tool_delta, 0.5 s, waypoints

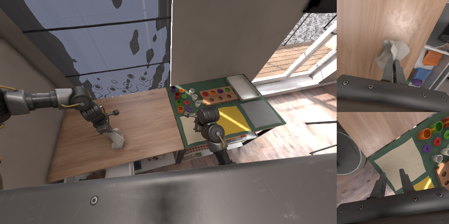R 164 656 325, -6 97 24, 9 -23 97, 33. L -348 668 300, 0 100 1, 30 0 -95, 5. Base. Head -6 57. Camera 1588, 0 84 54, 100 0 0

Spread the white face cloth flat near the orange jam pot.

R500500500 L501485462500500536495
